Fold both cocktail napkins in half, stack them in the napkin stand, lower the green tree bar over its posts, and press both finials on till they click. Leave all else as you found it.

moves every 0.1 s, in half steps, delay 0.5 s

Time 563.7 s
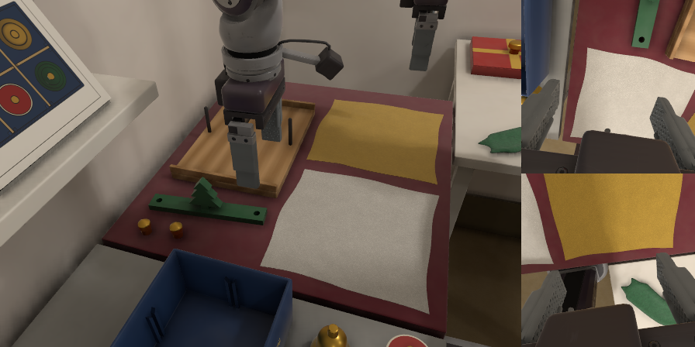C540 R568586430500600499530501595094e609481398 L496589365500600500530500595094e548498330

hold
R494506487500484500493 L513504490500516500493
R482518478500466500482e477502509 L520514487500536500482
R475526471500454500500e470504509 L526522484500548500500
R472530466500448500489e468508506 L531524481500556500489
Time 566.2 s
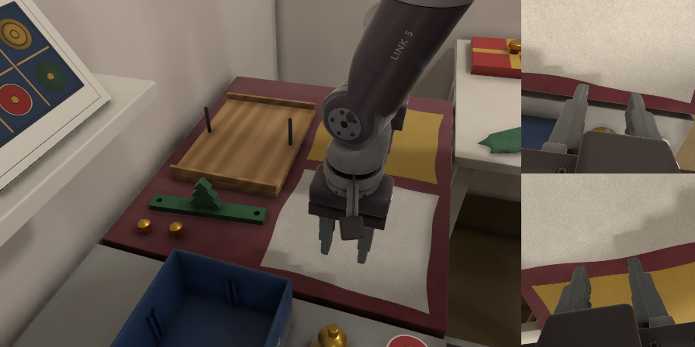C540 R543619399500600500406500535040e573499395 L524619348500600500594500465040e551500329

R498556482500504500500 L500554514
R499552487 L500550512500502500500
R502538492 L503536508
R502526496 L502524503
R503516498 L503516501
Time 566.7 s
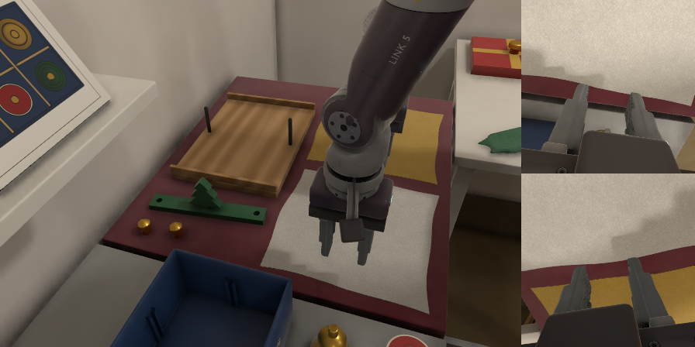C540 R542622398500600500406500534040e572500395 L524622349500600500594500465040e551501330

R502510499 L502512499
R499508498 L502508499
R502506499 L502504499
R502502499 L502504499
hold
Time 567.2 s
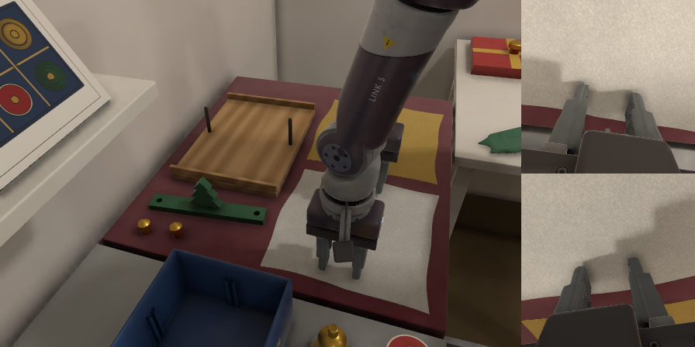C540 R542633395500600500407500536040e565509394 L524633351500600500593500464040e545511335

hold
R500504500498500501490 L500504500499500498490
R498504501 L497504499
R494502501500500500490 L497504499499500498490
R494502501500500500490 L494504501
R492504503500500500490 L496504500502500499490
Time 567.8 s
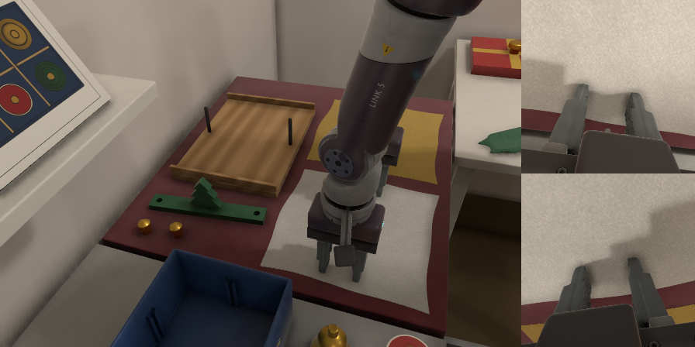C540 R542634395500600500407500536040e564511394 L524634351500600500593500464040e545512336

R495504503500500500490 L494502501502500499490
R493502504500500500491 L494504501500500500495
R495502503500500500494 L494504501
R495504503 L494504501
R494504501 L494502501
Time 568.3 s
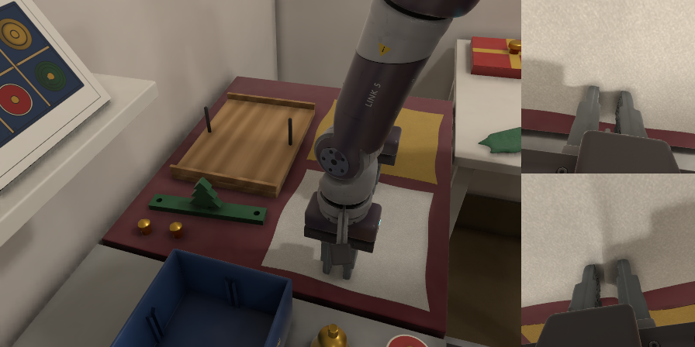C540 R541634396500600500407500536021e563511394 L523634351500600500593500464019e544513336

R492502503 L492502503
hold
R497504502 L497504502
L498504501
hold
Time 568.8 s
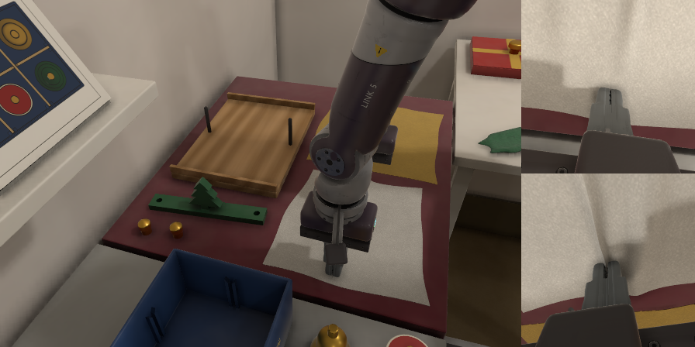C540 R540634396501600500407501536003e563511395 L521634352500600500593500464000e543513336

hold
L498492501500502500509
L500482500500500500532
L508476497500498500500
L517478494500496500508
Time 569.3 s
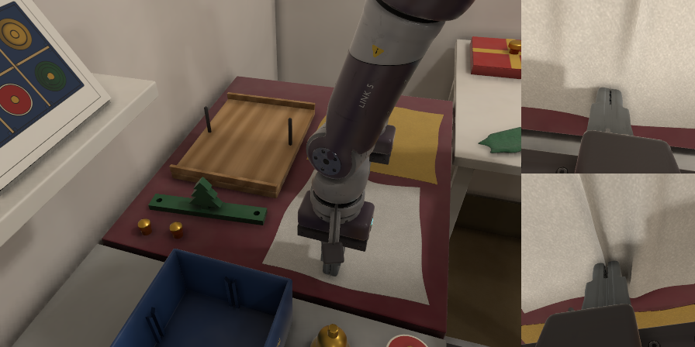C540 R539634396501600500407501536002e562512395 L521634352500600500593500464000e543513336

L518488496
L515496498
L508498497
hold
hold
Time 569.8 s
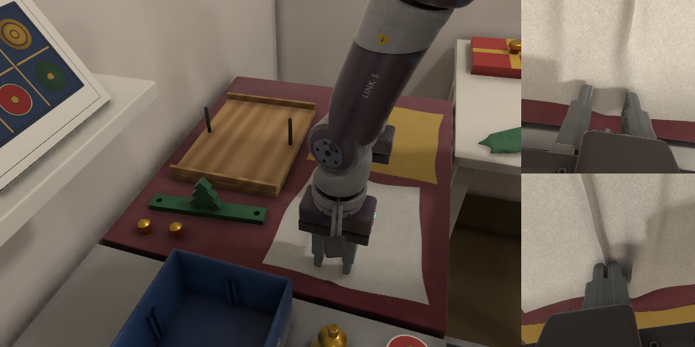C540 R539634396501600500407501536002e562511395 L521630352500600500594500465040e545511335

hold
L501504502
L503512501498498501500
L503514501
L501512502
L501508502
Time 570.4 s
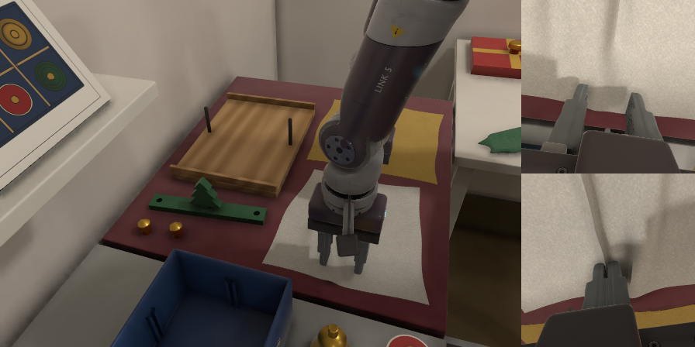C540 R539634396501600500407501536002e562512395 L524629351500600500594500466040e547509334

L502506499
L502504499
L500504500
hold
L500502500
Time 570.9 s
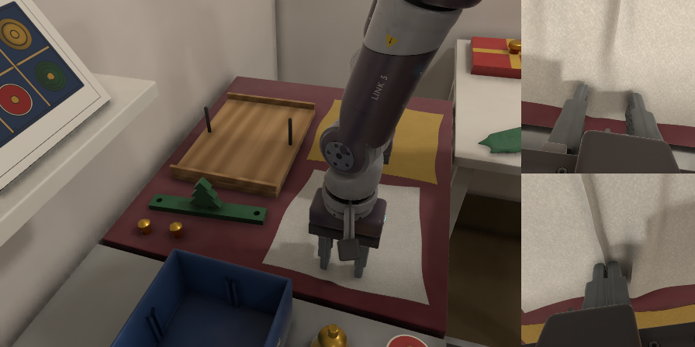C540 R539634396501600500407501536002e562512395 L524632351500600499594500467040e546511336

hold
hold
hold
hold
L500504500
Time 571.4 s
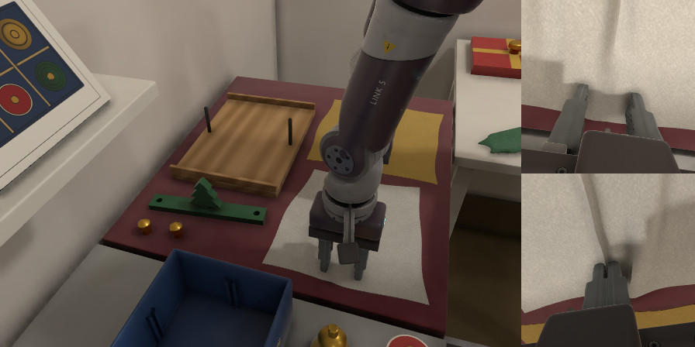C540 R539634396501600500407501536002e562512395 L524634351500600500594500467040e545512336

L500506500
L502508499
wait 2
L500506500499500498495
L500504500
L502504499
hold
L503504498500500500492
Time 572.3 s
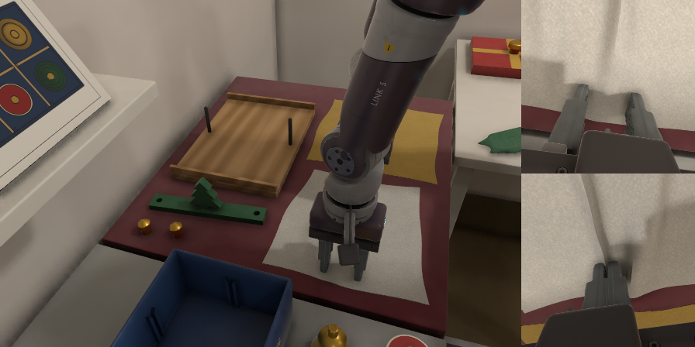C540 R539634396501600500407501536002e562512395 L524634351499600500594501467040e545512336

hold
hold
L502504499499500498500
L502506499499500498493
hold
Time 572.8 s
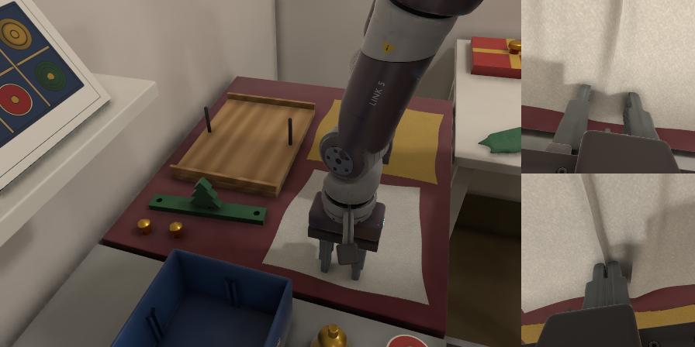C540 R539634396501600500407501536002e562512395 L524634351500600500594500467035e545512336

L503504498
hold
L503504498499500498492
hold
L503506498
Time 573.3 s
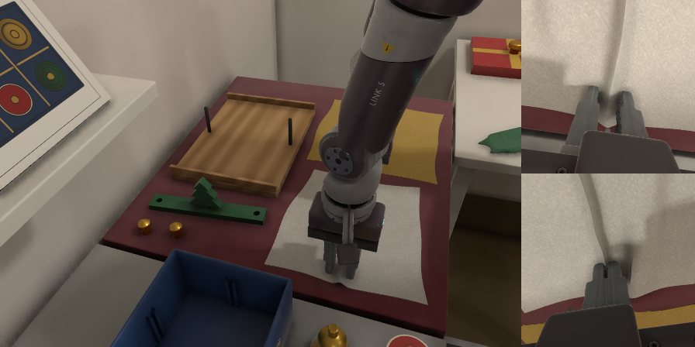C540 R539634396501600500407501536002e562512395 L524634352500600500594500467021e545512336

hold
L503504498500500500494
hold
hold
L503506498
L503506498499500498495
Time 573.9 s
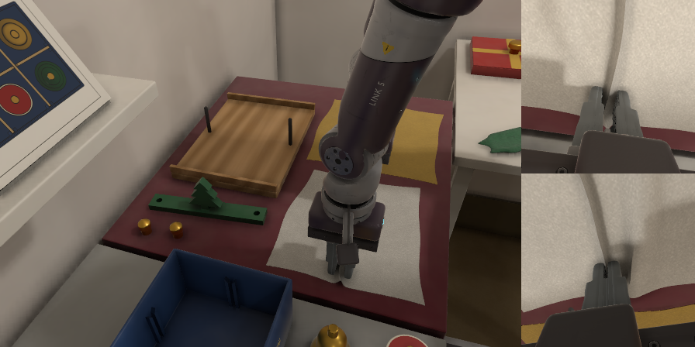C540 R539634396501600500407501536002e562512395 L524634351500600500594500467014e545512336

hold
L502504499
hold
hold
hold
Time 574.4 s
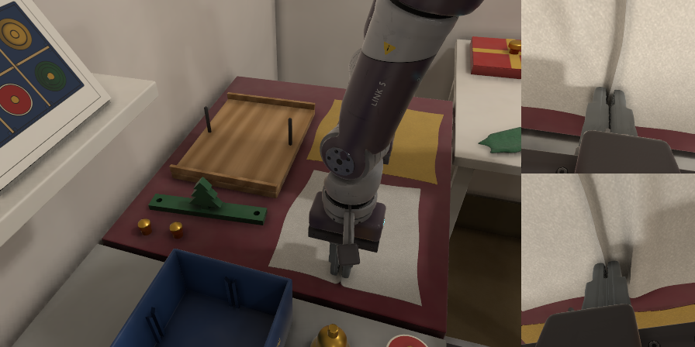C540 R539634396501600500407501536002e562512395 L524634351499600500594501467006e545512336

hold
hold
L502506499
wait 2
R490476504501498506500 L495478503501500502500
R482448509502496511500 L487450506504500507500
R477422509503496512500 L478422506506498510500
R475408509504496514500 L475408509505498511500
R468406513506496513500 L465406512502498511500
R460410515506498510500 L457410515502498511500
R457416517505500509500 L454416517502500511500
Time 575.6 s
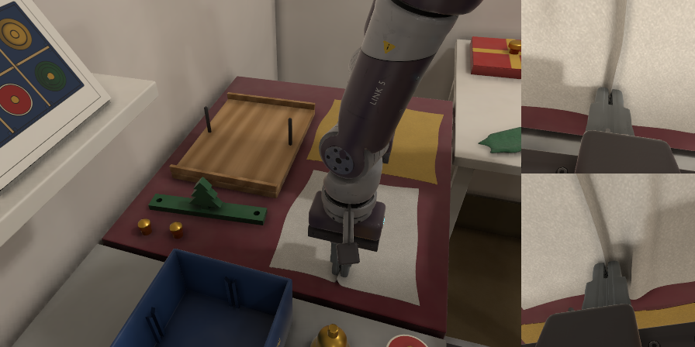C540 R538633397499600500406499535002e564510395 L524632352499600500594501467002e546511335

R463430513505500509500 L462432514502500511500
R497482502501500506500 L498484501501500506500
R532538487 L535536488503500501500
R549564481496500500500 L552562482505500497500
R553566479493500500500 L556566480506500494500
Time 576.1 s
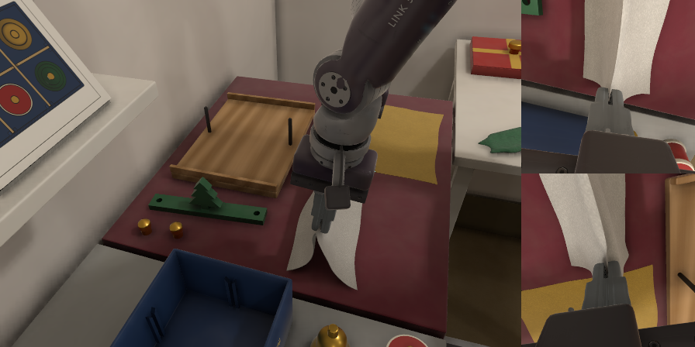C540 R529609400487599503406486532002e576495394 L515609355489599504594512469002e555496328

R556562480 L555562478506500494500
R557558479498500497500 L556558477503500493500
R557552479499500494500 L559552478499500494500
R557548479499500494500e475526494 L557548479496500493500
R554544481499500494500e464524494 L554542481496500493500e497514511
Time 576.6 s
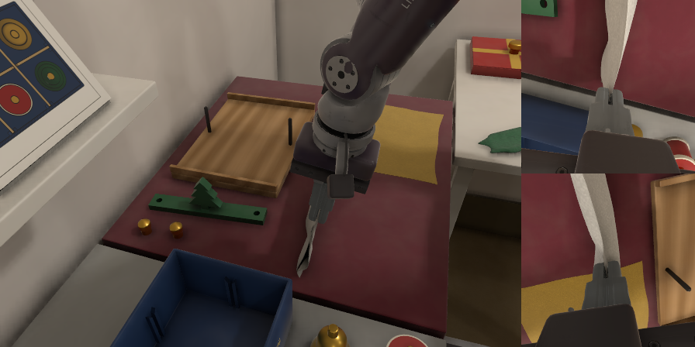C540 R531609399483598503407483532002e579494394 L516609354485599507594516469002e557495326

R548540482499500491500e468524494 L551538483496500493500
R543534483499498491500e477526493 L544534484494502494500
R537528484499498494514e484522493 L537526487495502496514
R523514491e491512496 L524512492
R516502495e501504497 L516502495
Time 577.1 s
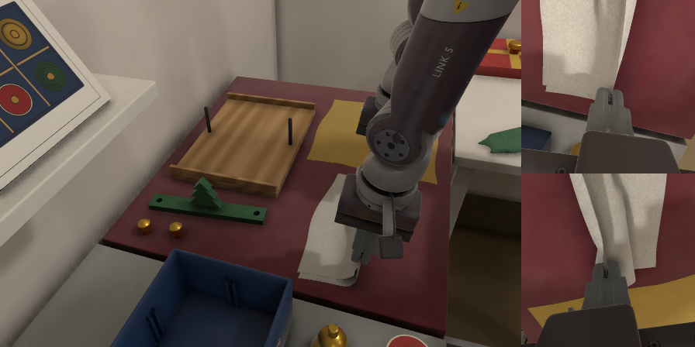C540 R546625394486599501406487532002e573501393 L532625349491599508594511469002e554502331

R510496496e501498497 L510496496
R510498496 L508496497
hold
R503498498 L503498498
L502498499
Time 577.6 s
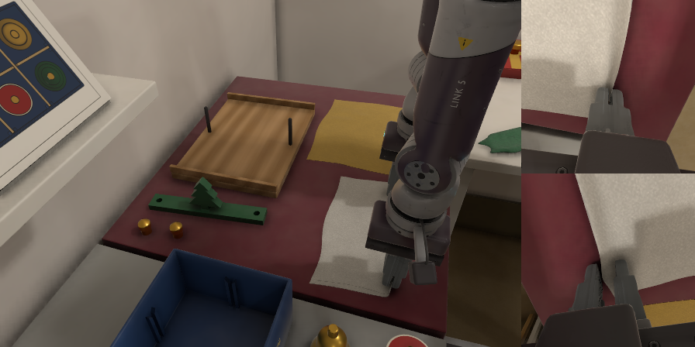C540 R556634391493600500405493532016e567507391 L542633346495600504595506468002e554507335

R502498499
hold
hold
hold
hold
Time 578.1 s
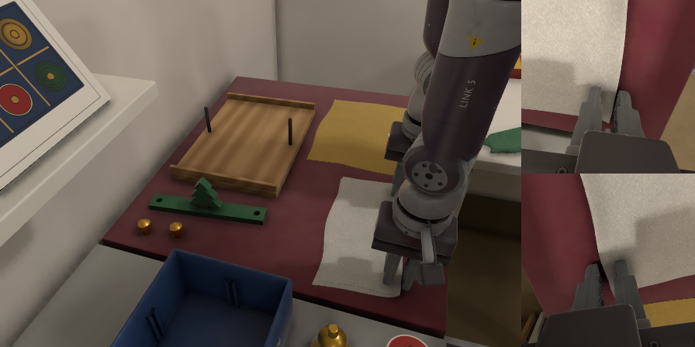C540 R558633390492600500405493532016e567506391 L543633345495600504595506468016e555507334

L502498499
R503498498
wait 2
L502498499
hold
R503482501500500500508 L503482498500500500508
R504454500 L504452500
R509436518502502499507 L507436519499500498507
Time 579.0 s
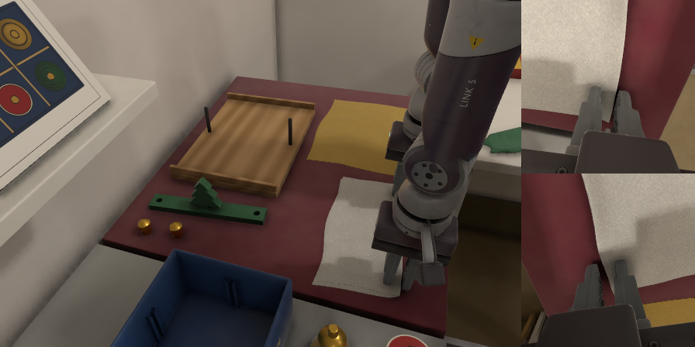C540 R558633390492600500405493532016e568506390 L543632345496600504595506468016e556507334

R512438554 L507440552
R514456590502502496500 L506458586496502498500
R515480615501504494500e510484581 L504480608496504498500e515498521
R513494628501504494504e511498590 L504496620497504499504
R515498632501504497500e525508586 L505500622497504499500
R520498631501504497500e522506547 L506500621497504499500e502532572
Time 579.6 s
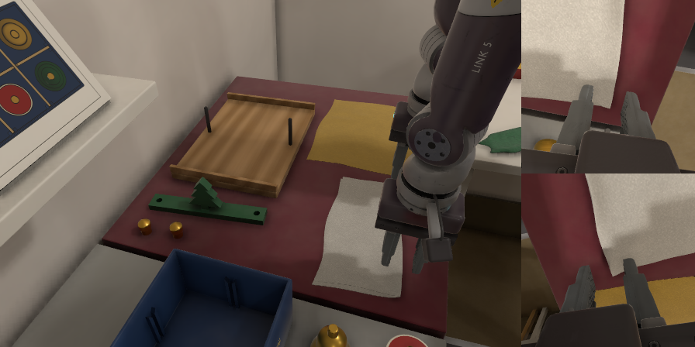C540 R559623393492600500406493532032e574499392 L544622348496600504595505468031e559499332

R521498628502504496500e525514574 L506500621499504498500e501516544
R519498629501504497503e508508547 L506502621501504497504e503546562
R518498628501504497500e521522572 L505502622501504497500e500530538
R519498618501504497500 L506502612502502496500
R515498601502502496500 L505500596501502497500
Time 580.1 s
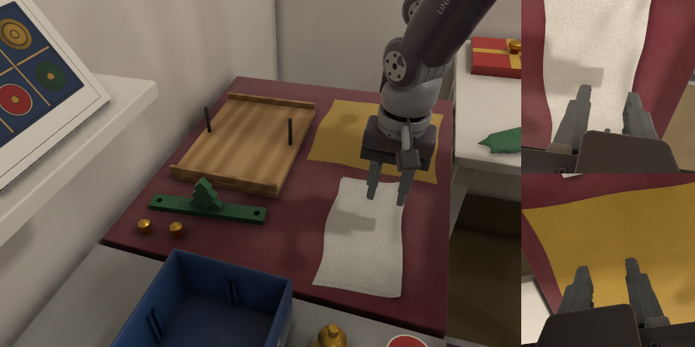C540 R562619424496600500406496535036e580494412 L544618378497600500594503465035e566502343

R512498568502502496500 L504500563
R505498530 L502498527
hold
L501500497
L502500499502500499500
